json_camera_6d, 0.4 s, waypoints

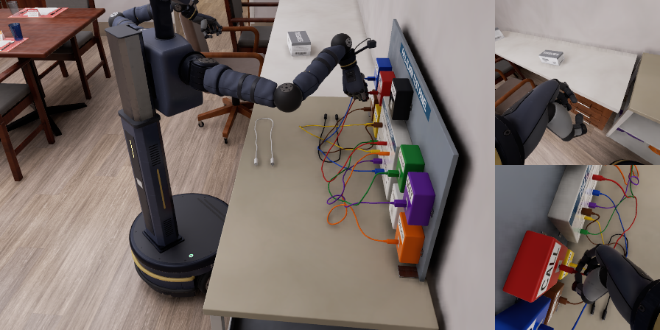R 447 -265 1679, 58 33 74, -9 93 -35, 0, tips 16 40 106, 19 56 108, 6 44 71, -10 40 63, -21 40 57. L -154 -604 2137, 37 91 18, -74 41 -54, 13, tips 17 -27 107, 17 -67 107, 6 -43 74, -10 -40 66, -21 -39 59. Base. Camera 941, -4 -82 -57
{"right": {"position": [0.447, -0.265, 1.679], "rotation": [0.807, -0.142, -0.573, -0.087, 0.932, -0.353], "gripper": 0.000, "thumb": [0.016, 0.040, 0.106], "index": [0.019, 0.056, 0.108], "middle": [0.006, 0.044, 0.071], "ring": [-0.010, 0.040, 0.063], "little": [-0.021, 0.040, 0.057]}, "left": {"position": [-0.154, -0.604, 2.137], "rotation": [0.566, -0.066, -0.822, -0.735, 0.411, -0.539], "gripper": 0.013, "thumb": [0.017, -0.027, 0.107], "index": [0.017, -0.067, 0.107], "middle": [0.006, -0.043, 0.074], "ring": [-0.010, -0.040, 0.066], "little": [-0.021, -0.039, 0.059]}, "base": [0.000, 0.000, 0.000]}

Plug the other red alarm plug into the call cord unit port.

{"right": {"position": [0.460, -0.263, 1.680], "rotation": [0.807, -0.142, -0.574, -0.086, 0.932, -0.351], "gripper": 0.000, "thumb": [0.019, 0.048, 0.102], "index": [0.020, 0.048, 0.104], "middle": [0.006, 0.044, 0.070], "ring": [-0.010, 0.041, 0.062], "little": [-0.021, 0.040, 0.058]}, "left": {"position": [-0.153, -0.604, 2.137], "rotation": [0.567, -0.065, -0.821, -0.735, 0.410, -0.540], "gripper": 0.012, "thumb": [0.017, -0.027, 0.107], "index": [0.017, -0.067, 0.107], "middle": [0.007, -0.042, 0.073], "ring": [-0.010, -0.040, 0.066], "little": [-0.021, -0.038, 0.059]}, "base": [0.000, 0.000, -0.001]}
